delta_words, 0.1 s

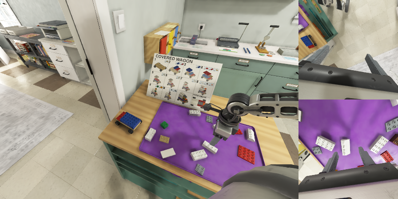R 296 480 277, -1 100 0, 56 0 83, 61. L -395 139 90, 0 100 0, -91 0 -41, 110. Base. Head -24 42. Camera 561, 0 67 74, 100 0 0

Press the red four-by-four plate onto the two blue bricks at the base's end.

R right 54 down 6 near 16 tipaway 0 L right 0 B500500500
